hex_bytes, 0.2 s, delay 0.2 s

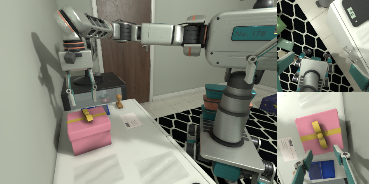R -211 224 490, 1 100 0, -91 1 -41, 60. L 358 122 323, 0 100 0, -93 0 37, 144. Camera 386, -1 38 93, 100 2 0

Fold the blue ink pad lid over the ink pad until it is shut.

6F281E7FF7D280EB2775B800801800800800801000
